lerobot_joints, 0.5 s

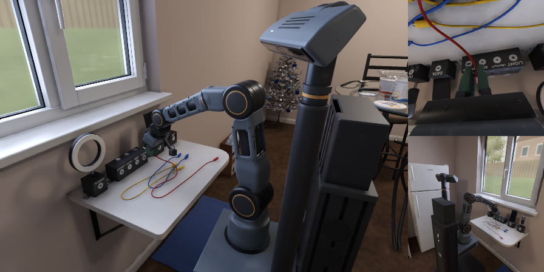R joints 14 3 114 0 35 -6, 503 -109 107, 46 -11 -88, 15 99 -5, 11. Torso joints 249. Base. Camera -34 656 578, 34 -85 -40, -93 -37 1
{"j1.pos": 13.8, "j2.pos": 2.8, "j3.pos": 114.2, "j4.pos": 0.0, "j5.pos": 34.9, "j6.pos": -5.7, "grip.pos": 11, "t1.pos": 249.2, "forward.pos": 0.0, "left.pos": 0.0, "turn_left.pos": 0.0}

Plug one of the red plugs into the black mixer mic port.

{"j1.pos": 13.2, "j2.pos": 3.2, "j3.pos": 113.6, "j4.pos": 0.7, "j5.pos": 35.0, "j6.pos": -8.0, "grip.pos": 0, "t1.pos": 249.2, "forward.pos": 0.0, "left.pos": 0.0, "turn_left.pos": 0.0}
